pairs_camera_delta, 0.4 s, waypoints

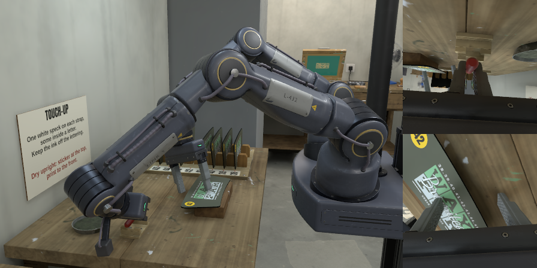R -20 142 1009, 25 97 5, -76 17 63, 84. L -147 177 835, 17 37 91, -98 -5 20, 12. Base. Camera 415, -1 -97 -24

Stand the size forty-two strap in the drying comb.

R: position x=+8 y=-19 z=-4 rotation rx=-23.1 ry=+6.0 rz=-12.8 | L: position x=+0 y=+0 z=+0 grip=-11
